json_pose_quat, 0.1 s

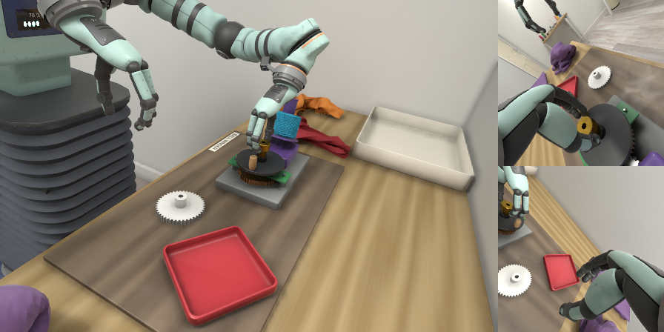R 490 -172 974, 0 0 -100, 100 3 0, 47, tips 13 10 105, 18 69 105, 4 69 105. L 588 64 871, 0 0 -100, 6 100 0, 37, tips 13 -15 104, 18 -64 105, 4 -64 105. Base. Camera 791 -440 1141, -34 78 -52, 88 46 11
{"right": {"position": [0.490, -0.172, 0.974], "rotation": [0.001, -0.696, -0.718, 0.001], "gripper": 0.047, "thumb": [0.013, 0.010, 0.105], "index": [0.018, 0.069, 0.105], "middle": [0.004, 0.069, 0.105]}, "left": {"position": [0.588, 0.064, 0.871], "rotation": [0.002, -0.029, -1.000, -0.001], "gripper": 0.037, "thumb": [0.013, -0.015, 0.104], "index": [0.018, -0.064, 0.105], "middle": [0.004, -0.064, 0.105]}, "base": [0.000, 0.000, 0.000]}

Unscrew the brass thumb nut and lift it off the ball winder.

{"right": {"index": [0.018, 0.069, 0.106], "middle": [0.003, 0.070, 0.105]}, "left": {"position": [0.590, 0.064, 0.870], "rotation": [0.002, -0.028, -1.000, -0.002], "gripper": 0.032, "thumb": [0.013, -0.018, 0.104], "index": [0.018, -0.061, 0.105], "middle": [0.004, -0.061, 0.105]}}
